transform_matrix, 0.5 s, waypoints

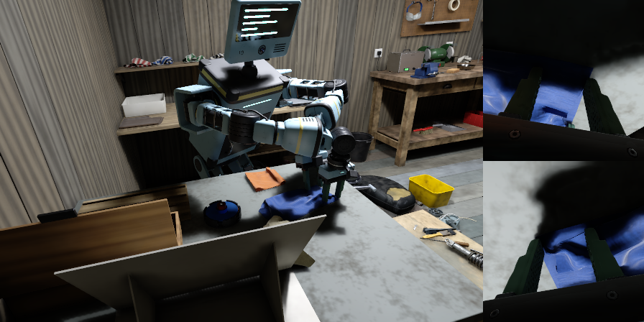R 624 -99 19, -9 -2 -100, -27 -96 4, 46. L 533 -73 17, 23 -11 -97, 29 96 -4, 46. Base. Camera 1079 -857 558, -70 57 -42, 65 75 -7
right matrix: 0.959 -0.267 -0.093 0.624 -0.269 -0.963 -0.019 -0.099 -0.084 0.043 -0.996 0.019; gripper: 0.046
left matrix: -0.928 0.290 0.234 0.533 0.271 0.956 -0.113 -0.073 -0.256 -0.042 -0.966 0.017; gripper: 0.046
base: 0.000 0.000 0.000

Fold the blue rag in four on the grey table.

right matrix: 0.959 -0.267 -0.093 0.624 -0.269 -0.963 -0.019 -0.098 -0.084 0.043 -0.996 0.013
left matrix: -0.928 0.290 0.233 0.533 0.270 0.956 -0.112 -0.073 -0.255 -0.041 -0.966 0.014
